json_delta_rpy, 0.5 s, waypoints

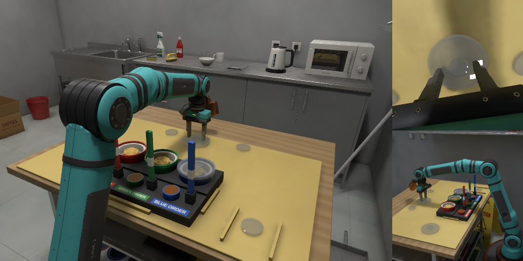R 817 -34 40, 0 0 -100, 11 99 0, 58. Camera -148 -383 527, 86 31 -41, 35 -94 2

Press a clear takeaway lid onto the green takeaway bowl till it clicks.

{"arm": {"position": {"x": -0.1, "y": 0.0, "z": -7.4}, "rotation": {"roll": 0.1, "pitch": 0.0, "yaw": 0.0}, "grip": 0.33}}
